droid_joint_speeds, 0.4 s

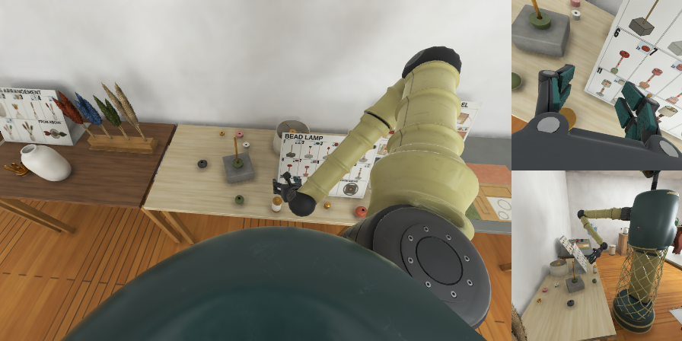R joints 97 61 19 140 -7 82 138, 460 -384 144, 68 -28 -68, -38 -92 0, 78. Torso joints 822. Base. Head -30 55. Camera 113 -36 920, 50 -29 -82, -50 -87 0

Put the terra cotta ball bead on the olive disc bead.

[0.15, 0.58, -0.44, 0.08, -0.36, 0.05, 0.02, 0.30, 0.003, 0.000, 0.000, 0.000, 0.00, 0.00]
